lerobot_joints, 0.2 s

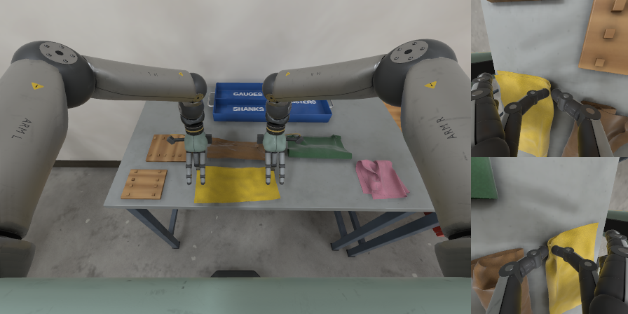R joints 96 11 -129 72 -64 31 -31, 539 -132 36, -29 -1 -96, -96 -1 29, 3, tips 0 -11 144, 23 91 138, 0 10 145, -23 90 139. L joints 96 12 -128 72 -64 31 -31, 540 132 35, -29 0 -96, 96 -1 -29, 2, tips 0 12 144, 23 -92 138, 0 -8 145, -23 -91 138. Torso joints 808. Base. Head 0 54. Camera 130 0 664, 58 0 -82, 0 -100 0
{"right_j1.pos": 96.1, "right_j2.pos": 11.4, "right_j3.pos": -129.2, "right_j4.pos": 71.7, "right_j5.pos": -64.0, "right_j6.pos": 31.4, "right_j7.pos": -30.9, "right_grip.pos": 3, "right_thumb_x.pos": 0.0, "right_thumb_y.pos": -10.6, "right_thumb_z.pos": 143.7, "right_index_x.pos": 23.0, "right_index_y.pos": 90.6, "right_index_z.pos": 138.1, "right_middle_x.pos": 0.0, "right_middle_y.pos": 10.4, "right_middle_z.pos": 144.8, "right_ring_x.pos": -23.0, "right_ring_y.pos": 89.6, "right_ring_z.pos": 138.9, "left_j1.pos": 95.7, "left_j2.pos": 12.2, "left_j3.pos": -128.4, "left_j4.pos": 71.9, "left_j5.pos": -64.1, "left_j6.pos": 30.7, "left_j7.pos": -30.9, "left_grip.pos": 2, "left_thumb_x.pos": 0.0, "left_thumb_y.pos": 11.9, "left_thumb_z.pos": 144.0, "left_index_x.pos": 23.0, "left_index_y.pos": -92.1, "left_index_z.pos": 137.6, "left_middle_x.pos": 0.0, "left_middle_y.pos": -7.9, "left_middle_z.pos": 145.0, "left_ring_x.pos": -23.0, "left_ring_y.pos": -91.1, "left_ring_z.pos": 137.9, "t1.pos": 807.9, "forward.pos": 0.0, "left.pos": 0.0, "turn_left.pos": 0.0, "pan.pos": 0.0, "tilt.pos": 54.4}

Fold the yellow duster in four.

{"right_j1.pos": 96.3, "right_j2.pos": 11.8, "right_j3.pos": -129.0, "right_j4.pos": 72.3, "right_j5.pos": -63.6, "right_j6.pos": 30.3, "right_j7.pos": -30.5, "right_grip.pos": 15, "right_thumb_x.pos": 0.0, "right_thumb_y.pos": -20.6, "right_thumb_z.pos": 144.7, "right_index_x.pos": 23.0, "right_index_y.pos": 102.6, "right_index_z.pos": 129.1, "right_middle_x.pos": 0.0, "right_middle_y.pos": 18.4, "right_middle_z.pos": 146.8, "right_ring_x.pos": -23.0, "right_ring_y.pos": 102.6, "right_ring_z.pos": 128.8, "left_j1.pos": 95.8, "left_j2.pos": 12.8, "left_j3.pos": -128.0, "left_j4.pos": 72.5, "left_j5.pos": -63.6, "left_j6.pos": 29.5, "left_j7.pos": -30.1, "left_grip.pos": 13, "left_thumb_x.pos": 0.0, "left_thumb_y.pos": 18.9, "left_thumb_z.pos": 145.0, "left_index_x.pos": 23.0, "left_index_y.pos": -102.0, "left_index_z.pos": 129.6, "left_middle_x.pos": 0.0, "left_middle_y.pos": -17.9, "left_middle_z.pos": 147.0, "left_ring_x.pos": -23.0, "left_ring_y.pos": -102.1, "left_ring_z.pos": 129.9, "t1.pos": 807.9, "forward.pos": -0.1, "left.pos": -0.2, "turn_left.pos": 0.0, "pan.pos": -0.2, "tilt.pos": 54.4}
